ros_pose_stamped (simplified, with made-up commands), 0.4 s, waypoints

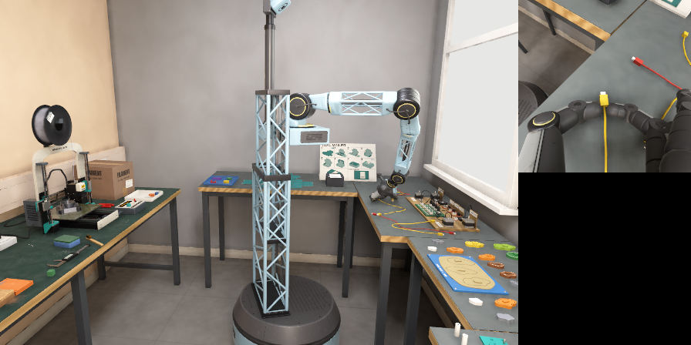R 609 142 9, -5 70 -71, 97 19 13, 7, tips 0 -16 158, 30 120 161, 0 13 161, -30 121 160. Base. Camera -506 -1774 635, 19 96 -21, 98 -19 0
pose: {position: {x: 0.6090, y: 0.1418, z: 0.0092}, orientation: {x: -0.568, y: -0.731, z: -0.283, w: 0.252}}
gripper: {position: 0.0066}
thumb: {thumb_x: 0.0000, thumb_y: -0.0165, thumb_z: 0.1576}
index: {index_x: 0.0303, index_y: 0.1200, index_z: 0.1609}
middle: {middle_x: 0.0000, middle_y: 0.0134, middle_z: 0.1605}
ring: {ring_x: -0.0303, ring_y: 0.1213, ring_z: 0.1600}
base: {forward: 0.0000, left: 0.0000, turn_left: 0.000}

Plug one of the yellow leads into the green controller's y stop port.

pose: {position: {x: 0.6075, y: 0.1419, z: 0.0106}, orientation: {x: -0.567, y: -0.731, z: -0.281, w: 0.256}}
gripper: {position: 0.0000}
thumb: {thumb_x: 0.0000, thumb_y: 0.0025, thumb_z: 0.1460}
index: {index_x: 0.0303, index_y: 0.1073, index_z: 0.1694}
middle: {middle_x: 0.0000, middle_y: -0.0156, middle_z: 0.1395}
ring: {ring_x: -0.0303, ring_y: 0.1101, ring_z: 0.1691}
